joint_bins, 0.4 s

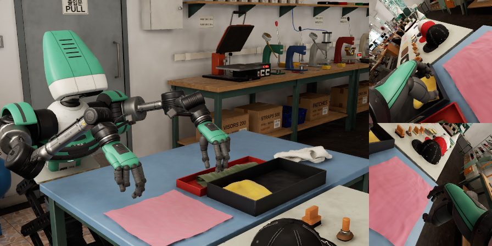R joints 98 17 -40 64 40 -89 20, 747 -137 106, 0 0 -100, 99 12 0, 42, tips 15 18 124, 24 76 125, 6 75 125, -10 40 66, -22 39 60. L joints 124 27 -92 60 77 -63 34, 780 150 117, 10 -2 -99, -99 6 -10, 42, tips 15 -18 124, 23 -75 125, 6 -75 126, -10 -40 66, -21 -39 59. Torso joints 97. Base. Camera 1678 -725 555, -74 63 -23, 65 76 -1

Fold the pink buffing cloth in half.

128 128 128 128 128 128 128 113 128 128 128 128 128 128 128 128 128 128 128 128 128 128 128 123 97 131 102 135 117 123 112 128 128 128 128 128 128 128 128 128 128 128 128 128 128 128 128 128 128 128
